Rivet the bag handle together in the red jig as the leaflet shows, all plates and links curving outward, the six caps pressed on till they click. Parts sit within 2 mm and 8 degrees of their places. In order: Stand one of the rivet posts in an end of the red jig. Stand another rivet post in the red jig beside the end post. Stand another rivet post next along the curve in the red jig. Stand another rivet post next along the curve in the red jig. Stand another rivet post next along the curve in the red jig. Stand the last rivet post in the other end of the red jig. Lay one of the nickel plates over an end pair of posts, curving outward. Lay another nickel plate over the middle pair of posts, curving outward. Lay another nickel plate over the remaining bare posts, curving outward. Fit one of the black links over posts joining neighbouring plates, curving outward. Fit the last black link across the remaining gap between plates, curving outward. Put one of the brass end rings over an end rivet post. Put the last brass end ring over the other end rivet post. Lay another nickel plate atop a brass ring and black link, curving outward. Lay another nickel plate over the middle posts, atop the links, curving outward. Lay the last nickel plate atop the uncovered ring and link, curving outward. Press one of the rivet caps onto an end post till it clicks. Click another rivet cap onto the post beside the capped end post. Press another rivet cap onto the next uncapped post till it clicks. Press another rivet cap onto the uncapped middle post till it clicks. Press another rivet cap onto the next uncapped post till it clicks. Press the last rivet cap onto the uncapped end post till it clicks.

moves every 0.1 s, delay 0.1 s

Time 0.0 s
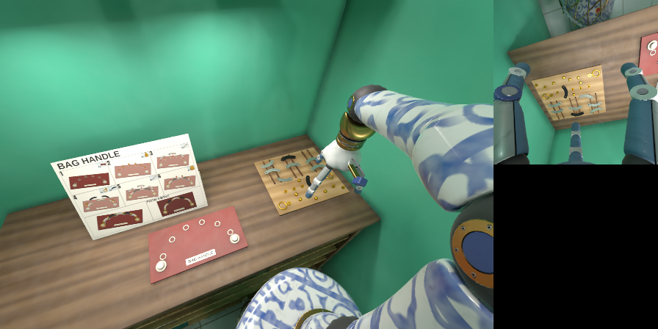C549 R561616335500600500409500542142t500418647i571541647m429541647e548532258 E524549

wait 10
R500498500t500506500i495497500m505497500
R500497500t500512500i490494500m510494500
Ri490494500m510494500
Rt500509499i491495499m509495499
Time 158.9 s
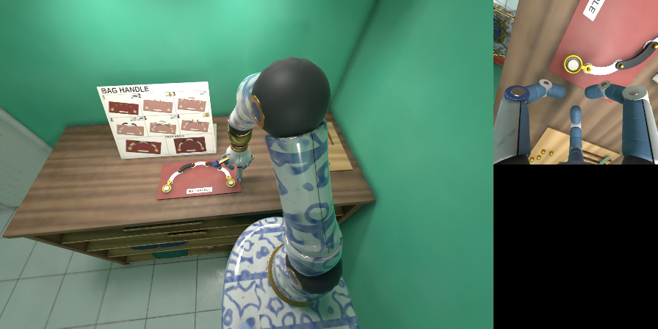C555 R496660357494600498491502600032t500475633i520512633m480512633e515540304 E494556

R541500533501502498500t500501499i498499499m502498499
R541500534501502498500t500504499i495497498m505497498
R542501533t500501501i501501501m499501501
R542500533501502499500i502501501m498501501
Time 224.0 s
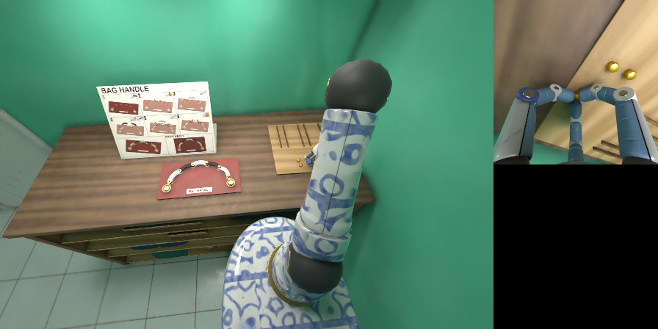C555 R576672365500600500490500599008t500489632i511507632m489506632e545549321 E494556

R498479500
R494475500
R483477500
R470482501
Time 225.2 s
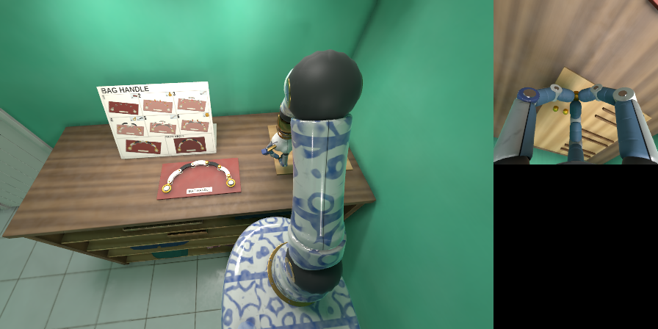C555 R529659367500600500490500600008t500489633i511507633m489506632e523541309 E494556

R444500501m507497495
R445500501
R445500501
R445500501e474507498
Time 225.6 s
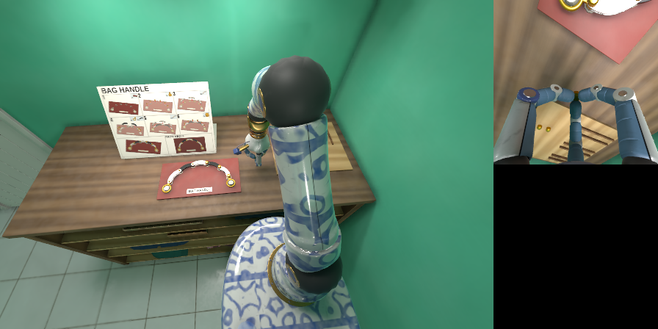C555 R505659368500600500490500600008t500489633i511507633m489506632e513543308 E494556

R444500501
R444500501t500503498i496496496m505499497
R445500501
R445500501t500504497i495495495m505498496
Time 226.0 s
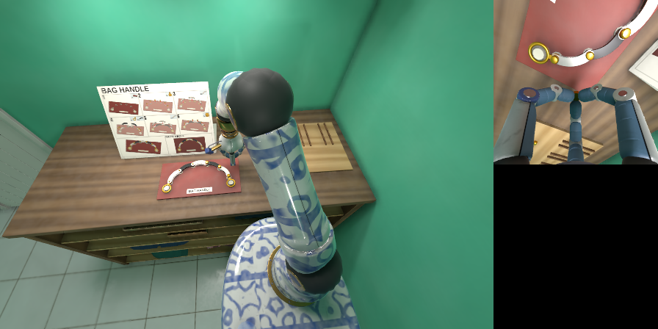C555 R481659368500600500490500600008t500489633i511507632m490506632e502547308 E494556

R445500501500501501500i495496496m505498497
R446500500i494495496
R448501501
R451503501t500505497i493495495m506497496
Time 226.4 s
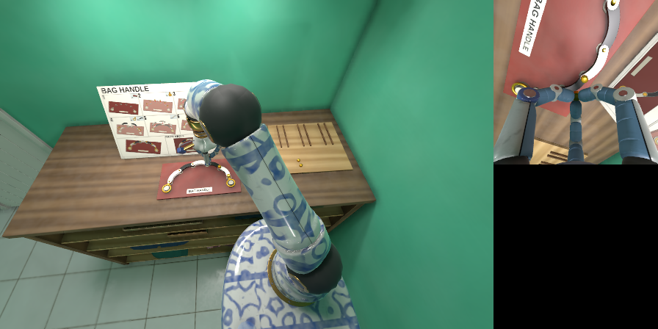C555 R457660369500600500491500600008t500489633i511507632m490506632e491554309 E494556

R459507501
R469510500
R483511500
R495510500t500504497i494495495m505498496
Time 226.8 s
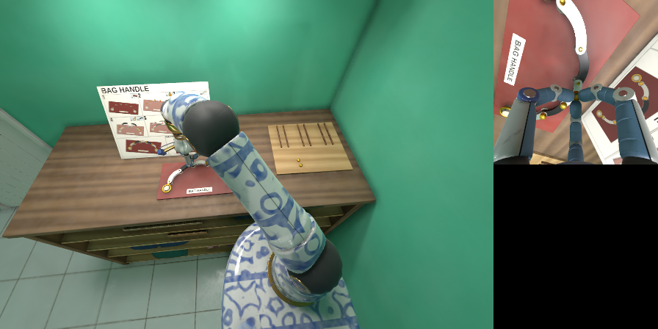C555 R444663369500600500491500600008t500489633i511507632m490506632e484562311 E494556

R500506500i495495496m505498497
R501503500t500503498m504499497
Ri495496496
hold
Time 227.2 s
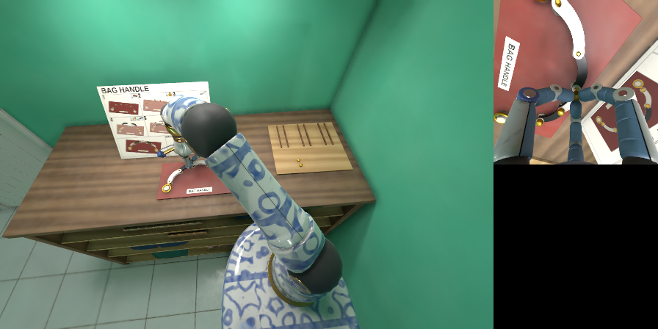C555 R444665369499600500491500600008t500489633i511506632m490506632e484562311 E494556

R500500500
hold
hold
R500504500
R501508501t500504497i494495495m505498497
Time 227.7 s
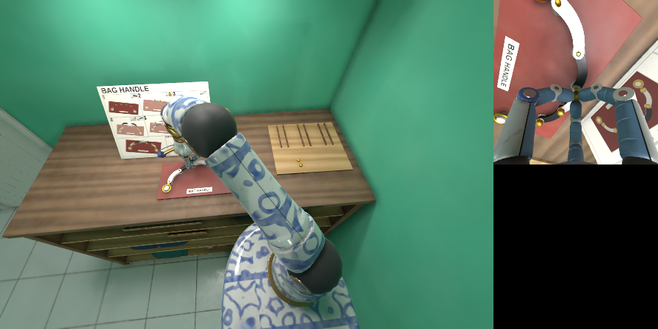C555 R443666369499600500491500600008t500489633i511506632m490506632e483563312 E494556

R501508501
R500505500
R500504500
R500504500t500505497
